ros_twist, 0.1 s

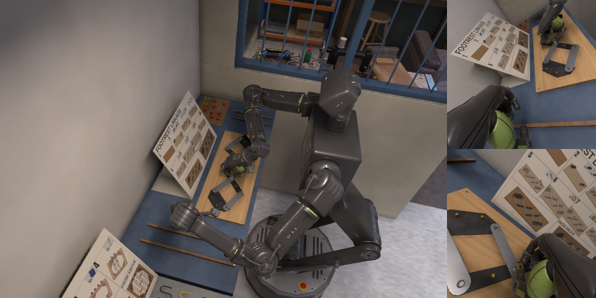R 382 15 834, 0 -1 -100, 100 -4 0, 3, tips 17 33 107, 18 58 108, 7 44 65, -10 43 58, -22 41 52. L 490 340 920, 0 0 -100, -38 93 0, 18, tips 17 -24 106, 17 -70 108, 6 -43 74, -10 -40 66, -21 -39 60. Base. Camera 270 936 1950, 12 -69 -71, -98 -21 4

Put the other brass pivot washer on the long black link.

right_twist: {linear: {x: -0.001, y: 0.002, z: -0.020}, angular: {x: 0.00, y: 0.00, z: 0.00}}
right_gripper: {position: 0.000}
right_thumb: {thumb_x: 0.000, thumb_y: 0.000, thumb_z: 0.000}
right_index: {index_x: 0.000, index_y: 0.000, index_z: 0.000}
right_middle: {middle_x: 0.000, middle_y: 0.000, middle_z: 0.000}
right_ring: {ring_x: 0.000, ring_y: 0.000, ring_z: 0.000}
right_little: {little_x: 0.000, little_y: 0.000, little_z: 0.000}
left_twist: {linear: {x: 0.000, y: 0.000, z: 0.000}, angular: {x: 0.00, y: 0.00, z: 0.00}}
left_gripper: {position: 0.018}
left_thumb: {thumb_x: 0.000, thumb_y: 0.000, thumb_z: 0.000}
left_index: {index_x: 0.000, index_y: 0.000, index_z: 0.000}
left_middle: {middle_x: 0.000, middle_y: 0.000, middle_z: 0.000}
left_ring: {ring_x: 0.000, ring_y: 0.000, ring_z: 0.000}
left_little: {little_x: 0.000, little_y: 0.000, little_z: 0.000}
cmd_vel: {linear: {x: 0.000, y: 0.000}, angular: {z: 0.00}}
